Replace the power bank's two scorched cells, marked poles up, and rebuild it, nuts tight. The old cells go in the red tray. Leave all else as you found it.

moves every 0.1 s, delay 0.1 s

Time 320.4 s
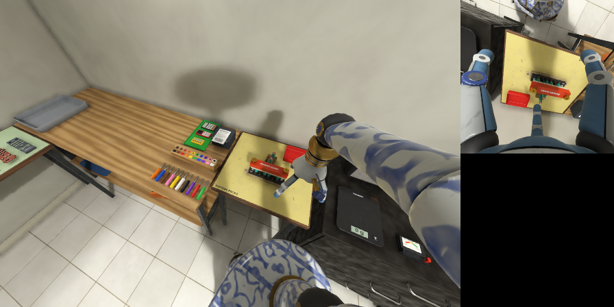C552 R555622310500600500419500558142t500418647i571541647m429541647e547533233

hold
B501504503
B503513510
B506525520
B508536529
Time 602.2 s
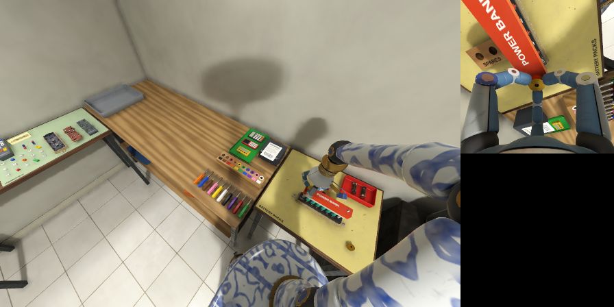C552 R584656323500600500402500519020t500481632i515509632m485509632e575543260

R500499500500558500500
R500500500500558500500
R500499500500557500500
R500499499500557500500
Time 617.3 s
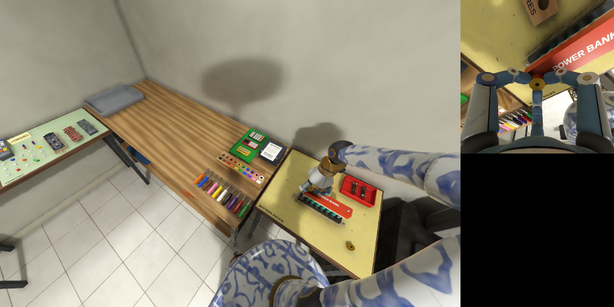C552 R584656323500600500478500402024t500480633i518510633m484510633e587547256

R500500500500528500500t500511493i485492489m513492490
R500500500500546500500t500510494i486493491
R500499500500556500500i486492491
R500499500500558500500t500511493i485491489m515491489
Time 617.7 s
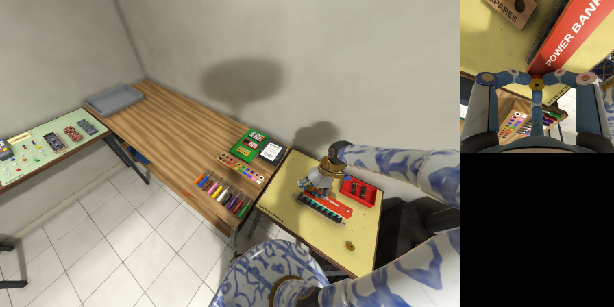C552 R584656323500600500435500424020t500481632i515509632m485509632e583546257

R501499500500558500500t500513492i484490487m516491487
R501499500500557500500i483490486m517490486
R500499499500558500500
R500499499500557500500
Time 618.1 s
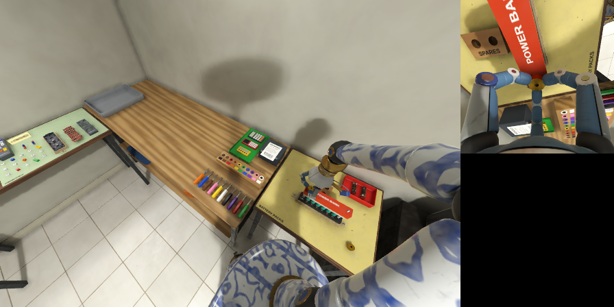C552 R584656323500600500400500497020t500481632i515509632m484508632e577544259

R500499500500558500500
R500499500500558500500
R500499500500557500500
R500499499500558500500
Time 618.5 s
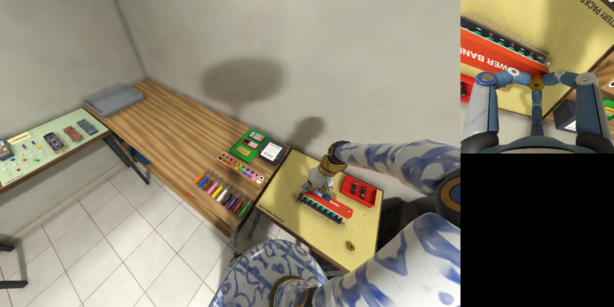C552 R584656323500600500432500573020t500481632i515509632m484508632e571542261

R500499499500557500500
R500499499500558500500
R500499500500558500500
R500499500501558500500
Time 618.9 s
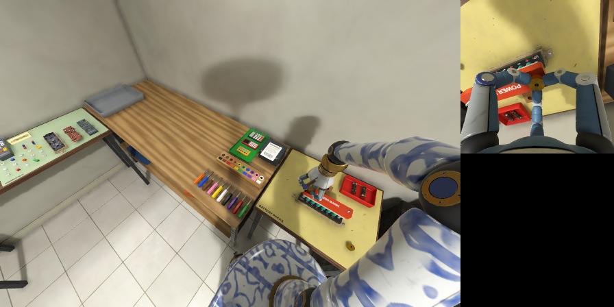C552 R584656323500600500508500600020t500481632i515509632m485509632e567542263

R500499500501558500500t500510494i487492491m513492491
R500499500500556500500t500509494i487493491m511492491
R500499500500546500500i486495492m510489492
R499499500500536500500t500509494i484497491m510487491
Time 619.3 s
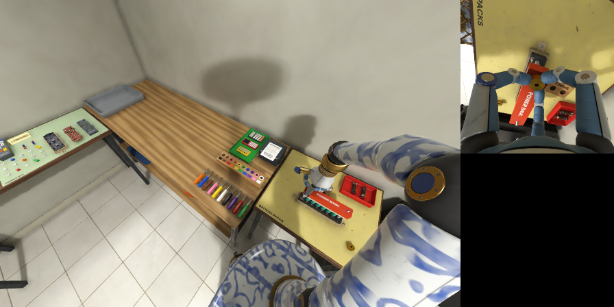C552 R584656323500600500572500570020t500481632i517505632m487512632e563542264

R499499499500530500500t500511493i482496489m511486489
R500499499500528500500t500512492i480496487m513484487
R500500500500498500500t500513492i479496486m513483486
hold
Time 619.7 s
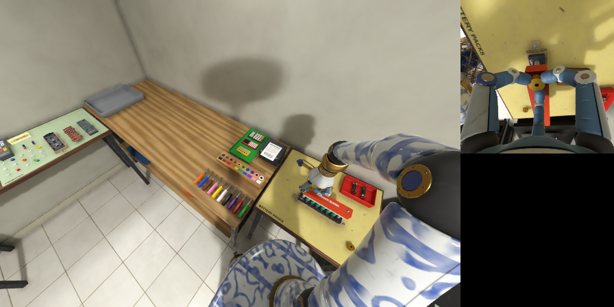C552 R584656323500600500596500529020t500481632i517505632m487512632e561541265

hold
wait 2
Ri481496487m514483486
R500500499500502500500t500518486i474492478m521480477
R500500499500508500500t500520485i473491476m522479475
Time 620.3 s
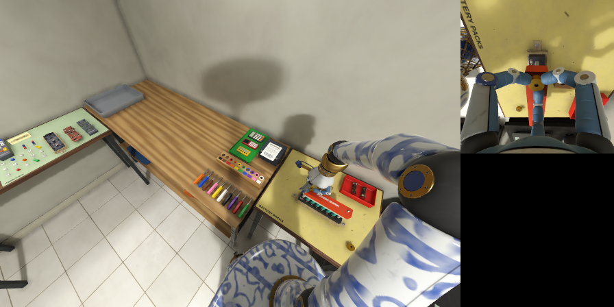C552 R584656323500600500591500540020t500481632i516506632m485511632e562542265

R500500499500513500500i472491476m522479474
R500500500500517500500i472492476m522478474
R500500500500519500500
R500499500500518500500
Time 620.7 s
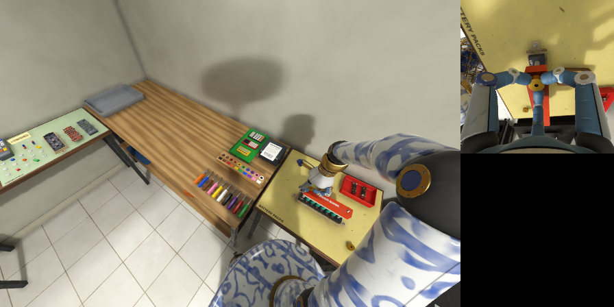C552 R584656323500600500597500526020t500481632i516506632m486511632e561542265

R500499499500515500500i472492476
R500499499500512500500
R500499500500509500500
R500500500500506500500
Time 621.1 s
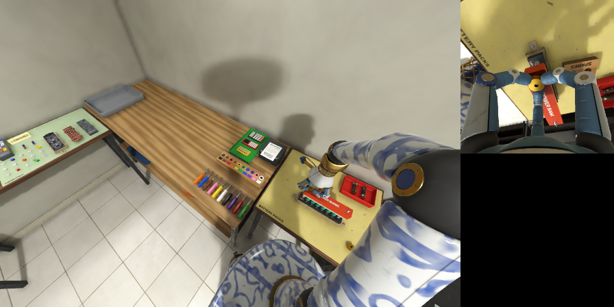C552 R584656323500600500600500505020t500482632i516506632m485511632e560542266

Ri472493476m522477473
hold
hold
R500499499500506500500
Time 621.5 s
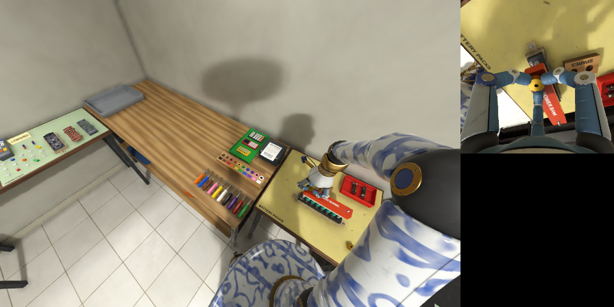C552 R584656323500600500600500500020t500482632i516506632m485511632e560542266

R500499499500511500500
R500500500500513500500
R500500500500512500500i471494476m522476472
R500499500500508500500
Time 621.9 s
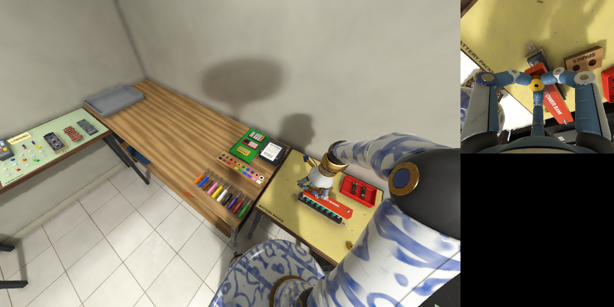C552 R584656323500600500599500487020t500482632i516506632m485511632e559542266

hold
hold
R500499499500506500500i471495477m522475472
R500499499500510500500
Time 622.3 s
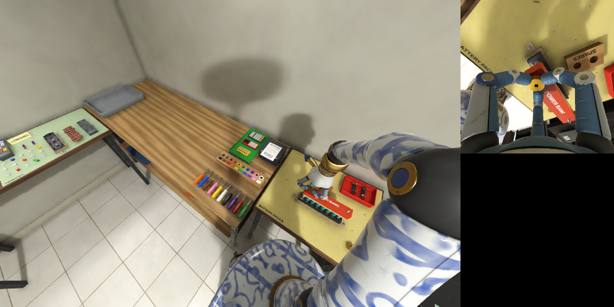C552 R584656323500600500599500483020t500482632i515506632m485511632e559542266

R499500500500512500500
R499500500500511500500
hold
R500500500500503500500
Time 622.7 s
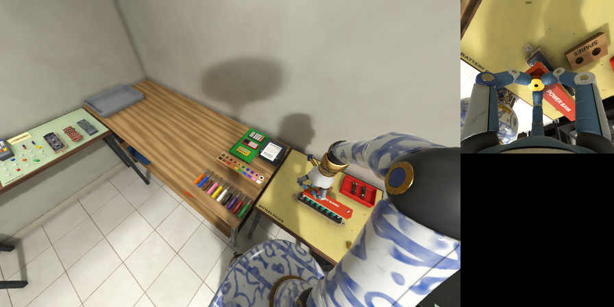C552 R584656323500600500595500468020t500482632i515507632m485510632e558542266

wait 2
Rt500516489i477493483m521480478
Rt500506497i491498496m508493495
Rt500499500i500500501m500500501
R499499499i501501500m499500500
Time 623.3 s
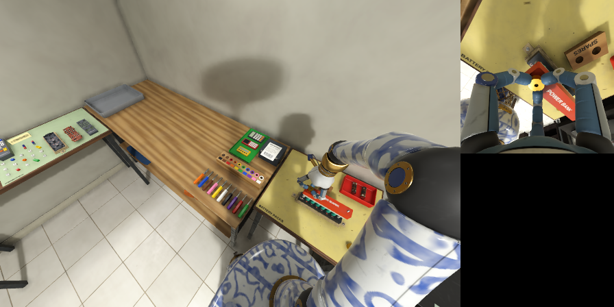C552 R584656324500600500595500468020t500481632i515507632m485510632e558542266

R499493499t500498500m498500500
R501487498500499500500t500498499i501502499m498500499
R506482492500490500500t500494500i505504499m495502499
R512482483500479500500t500495500m495502500
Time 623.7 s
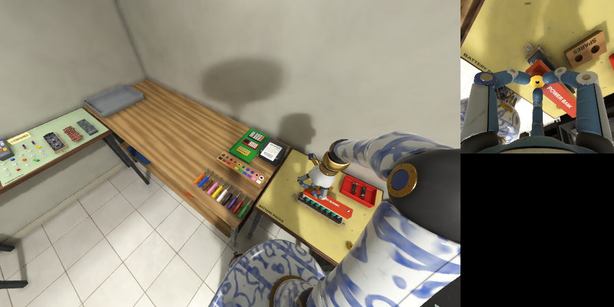C552 R584654323500600500595500468024t500479632i517508632m483511633e558541265

R520488470500472500500
R527495461500469500500i502502501
R530499456499468500500
R530500455499468499500
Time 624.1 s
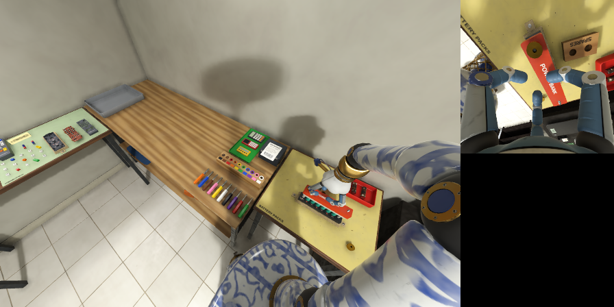C552 R590649314500600500600500498034t500474632i522512632m479513632e559537255

R530500455499467499500
R531500455499467500500
R531502456499466500500
R530505457499465500500
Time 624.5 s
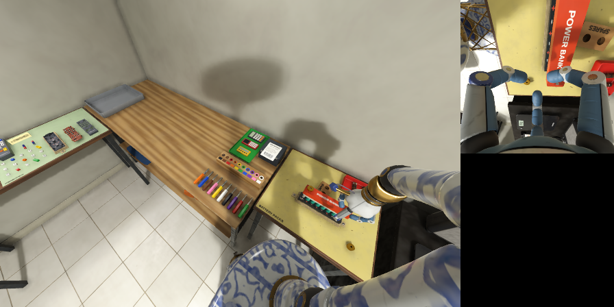C552 R605649293500600501587500549035t500474632i522512633m478513632e561535247

R527516460499461500500
R524528466499458499500
R516540477499458499500
R508547488499462499500
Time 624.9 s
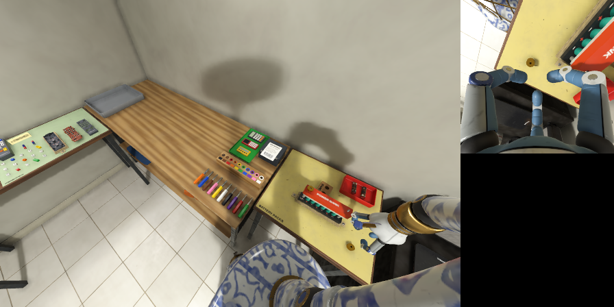C552 R615653279499600501555500583035t500474632i522512633m478513632e567536246

R503546495500468500500
R501538499500475500500
R500526500500484499500
R499515501500491499500
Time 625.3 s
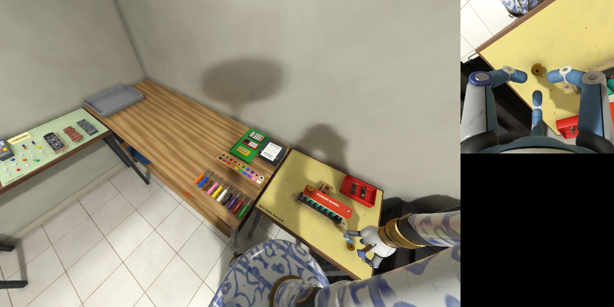C552 R619673274499600500504500600035t500474632i522512633m478513632e580543251

R499507500500496499500
R500502500
R500500500500500500500
hold
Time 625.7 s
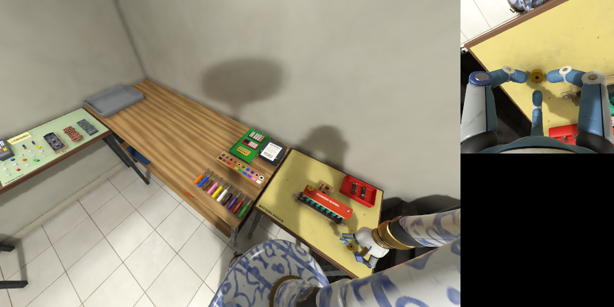C552 R619678274500600500495500600035t500474632i522512633m478513632e583544253

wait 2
R500505500
R500511499
R500512499
R500510500
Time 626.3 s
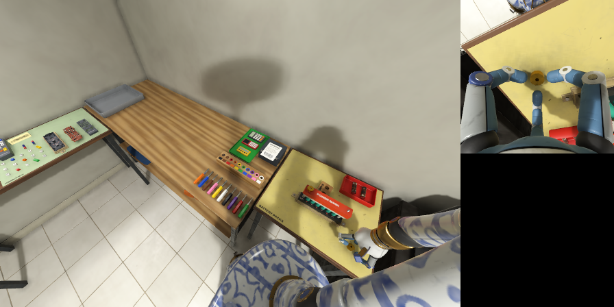C552 R619680273500600500495500600035t500474632i522512633m478513632e585546254

R500506500
hold
hold
hold
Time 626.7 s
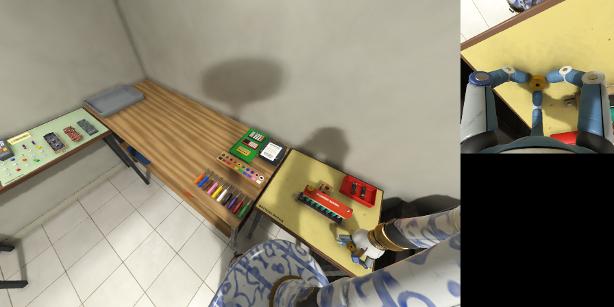C552 R619683273500600500495500600035t500474632i522512633m478513632e587547255

Rt500506501i495498500m504497500
hold
Ri495498500m504498500
Rt500504500i495497500m504498500
Ri495497500m504498500
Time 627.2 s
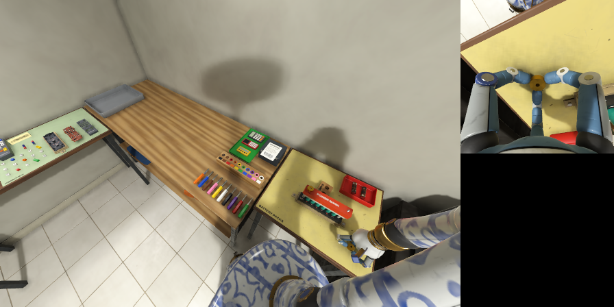C552 R619683273500600500495500600027t500479633i519511633m481510632e587547255

Rt500504500i500499500m501500500
Rt500501498i497498497m503498498
Rt500503496i493496494m507496495
Rt500505495i490494493m510494493
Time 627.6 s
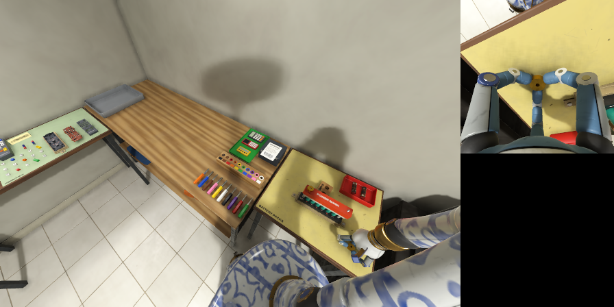C552 R619682273500600500495500600022t500482634i517510634m483510633e587547255

Rm509495495
Rt500505497i492495495m508496495
hold
hold
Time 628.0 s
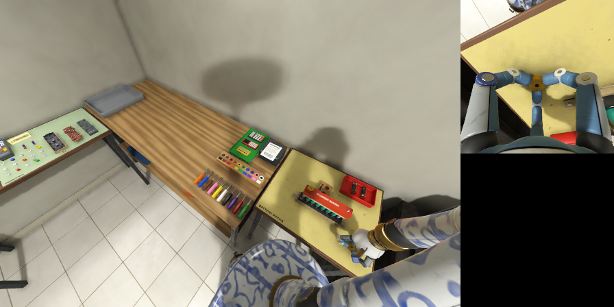C552 R619683273500600500495500600020t500481631i515509632m484509632e587547255

R500495500
R500491500500497500500
R500484500500488500500
R500476500500476500500
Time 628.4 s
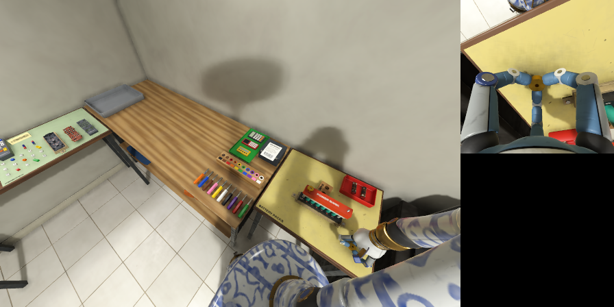C552 R619680273500600500492500600020t500481632i516509632m484509632e586546254

R500467500500463500500
R500460500500454500500
R500457500499450500500
R500457502499449500500
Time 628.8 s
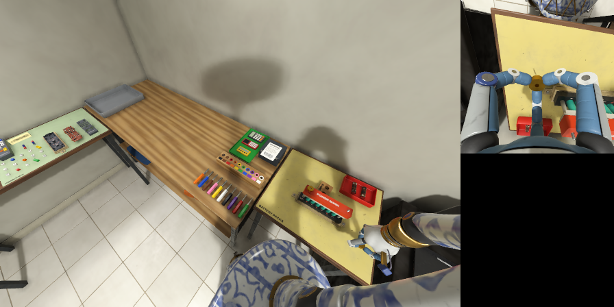C552 R619666273500600500440500580020t500481632i516509632m484509632e578540245

R500462507500448500500
R498469513500449501500
R497477521499449501500
R496484529499448500500
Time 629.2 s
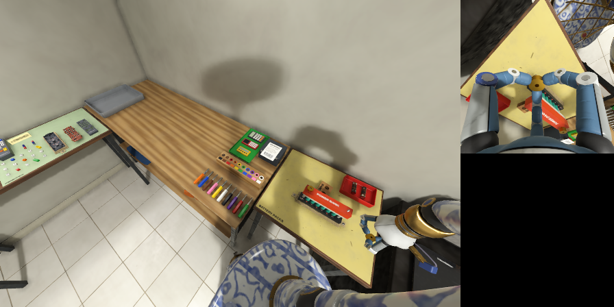C552 R618651277500600500402500519020t500481632i516509632m484509632e569536239

R495492536500448500500
R494497540500450500500
R494499537500456500500
R495500532501463500500
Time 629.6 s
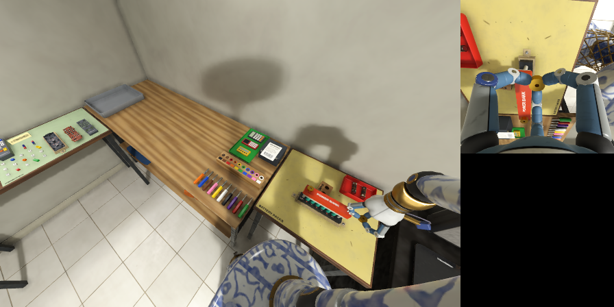C552 R616648292500600499415500448020t500481632i516509632m484509632e571537242

R497500522501474501500
R498500513501485500500e513504498
R499500506501493500500e509503495
Re504501497
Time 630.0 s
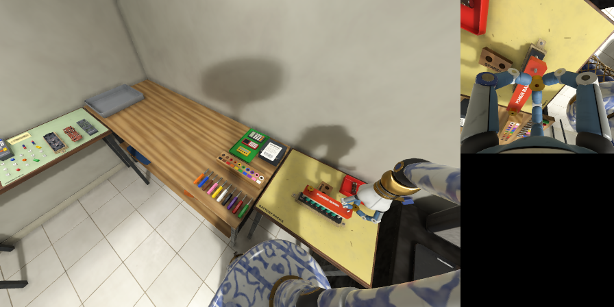C552 R614648300500600500436500423020t500481632i516509632m484509632e577539244

hold
R500499500
hold
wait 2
R500507500
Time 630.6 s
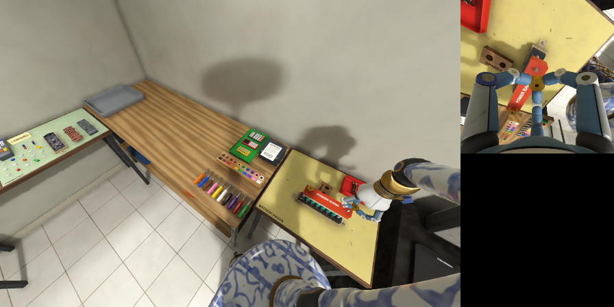C552 R614648301500600500438500422020t500481632i516509632m484509632e578539244

R501514500
R501515500
R500511500
R499505500e506503499
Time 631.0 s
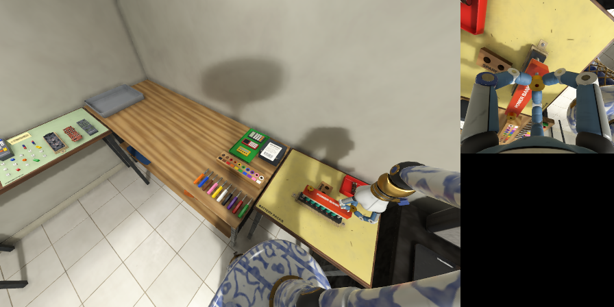C552 R615652301500600500437500422020t500481632i516509632m484509632e580541245

hold
hold
R500500500
hold
R500502500
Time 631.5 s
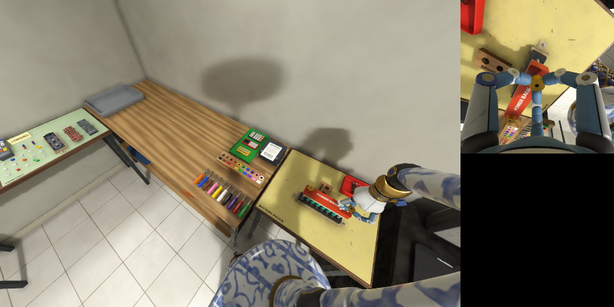C552 R615653301500600500437500422020t500481632i516509632m484509632e582541244

R500503500
R500504500e507503499
R500504500e508503497
R500505500
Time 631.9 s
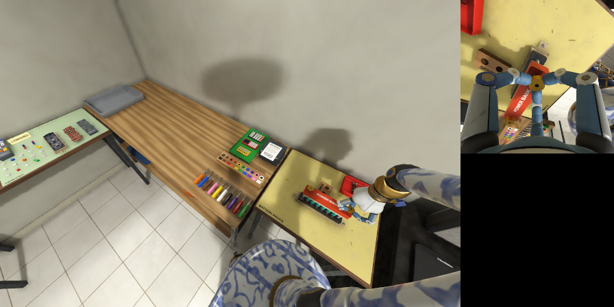C552 R615655301500600500437500422020t500481631i516509632m484508631e583542244

R500504500
R500500500
hold
Rt500505498i492496496
hold
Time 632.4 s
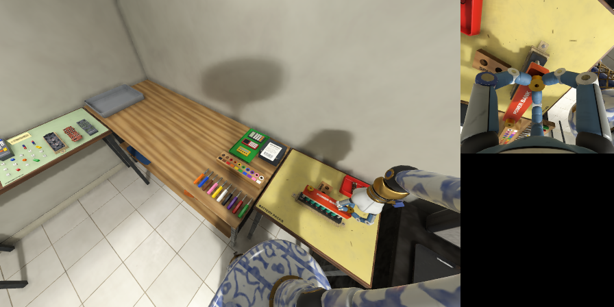C552 R615656301500600500437500422020t500481632i516508632m484508631e585543244

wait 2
R499500500500504500500
R499500500500523500500
R500500500500544500500
R500500499500556500500
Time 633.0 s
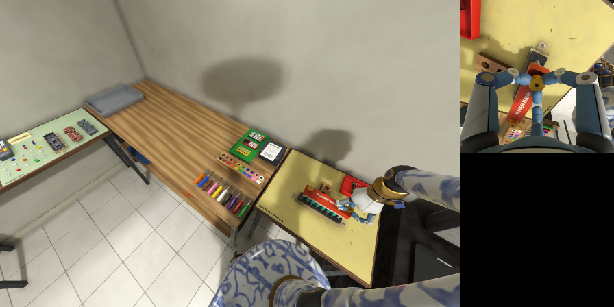C552 R615656301500600500428500431020t500481632i516508632m485508631e584542245

R500500499500558500500
R500500499500557500500
R500500500500558500500
R500500500500558500500
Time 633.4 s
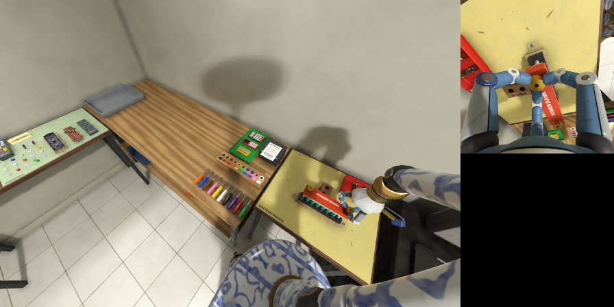C552 R615656301500600500400500495020t500481632i516508632m484509631e580541248

R500500500500558500500
R500500499500558500500
R500500499501558500500
R500500499501557500500
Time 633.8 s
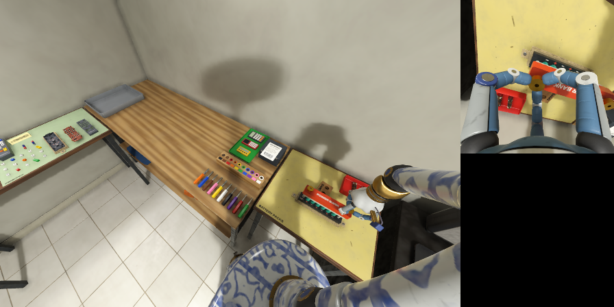C552 R615656301500600500430500571020t500481632i516508632m484509631e576541251

R500500499500557501500
R500501500500557501500
R500501500500558500500
R500500499500558500500
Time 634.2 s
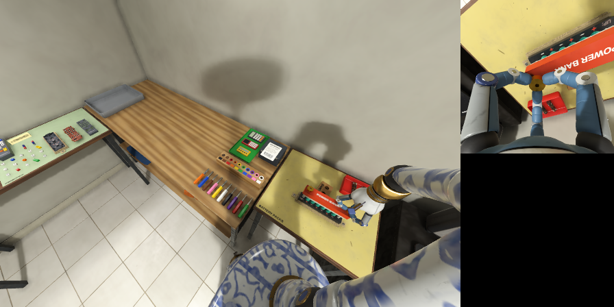C552 R615656301500600500505500600020t500481632i516508632m484509631e574540254

R500500499500558500500
R500500500500558500500m507494495
R500500500500558500500
R500500500501557500500
